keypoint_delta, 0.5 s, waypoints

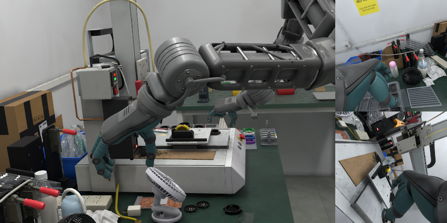R 172 416 1461, -12 78 62, -96 -25 14, 42, tips 15 7 124, 15 86 126, 7 43 74, -10 40 66. L -91 261 694, -1 94 33, 100 0 2, 60, tips 15 -9 125, 21 -84 125, 5 -84 125, -13 -85 122. Base. Camera 629, -2 24 97, 100 7 0

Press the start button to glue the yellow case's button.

R674568590420536406439515412t500500500i500500500m500500499r500500499 L500500500504500500495500500t500500500i500500500m500500500r500500500 B500500500
